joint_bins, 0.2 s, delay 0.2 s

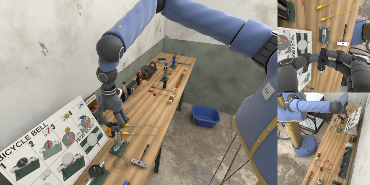R joints 109 24 -113 109 -70 12 7, 711 -38 208, 1 1 -100, -97 23 0, 17, tips 0 -23 159, 15 16 160, -15 17 160. Torso joints 781. Base. Camera 509 473 736, 13 -83 -54, -99 -17 2

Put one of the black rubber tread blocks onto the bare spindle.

127 128 125 129 131 126 129 4 128 128 128 128 128 128 128 128 128 128 128 128 128
